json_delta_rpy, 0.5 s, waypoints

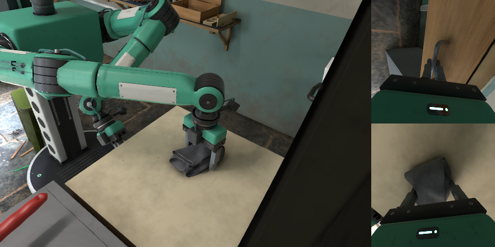R 795 -34 893, 1 0 -100, 99 -16 1, 81. L 555 -98 773, 70 1 -72, 72 2 70, 10. Base. Camera 1029 -464 1399, -44 64 -63, 79 60 6

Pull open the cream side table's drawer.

{"right": {"position": {"x": -1.7, "y": 0.2, "z": -4.3}, "rotation": {"roll": 0.1, "pitch": 1.0, "yaw": -0.4}, "grip": 0.55}, "left": {"position": {"x": -1.7, "y": -0.1, "z": -1.6}, "rotation": {"roll": -0.1, "pitch": 0.3, "yaw": 0.1}, "grip": 0.00}, "base": {"forward": 0.3, "left": -0.1, "turn_left": 0.0}}
